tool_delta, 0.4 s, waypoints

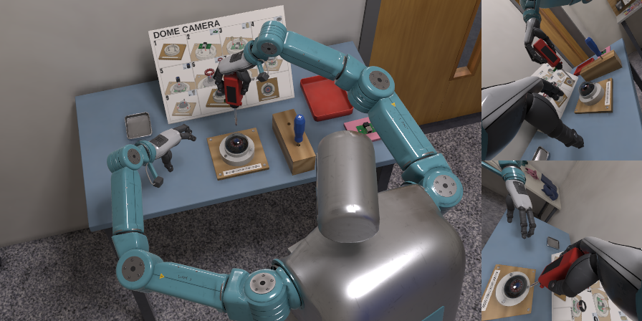R -65 1227 1134, 1 100 0, -96 1 29, 36, tips 15 22 124, 23 73 125, 7 73 125. L -218 1336 1003, 22 93 30, -55 37 -75, 90, tips 15 6 125, 24 -99 126, 6 -100 125. Base. Camera 1487, -3 81 59, 100 4 0

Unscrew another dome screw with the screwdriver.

R492514543499499501485t502527493i499486497m500487496 L501500500500500500499t500500500i500500500m500500500 B500500500
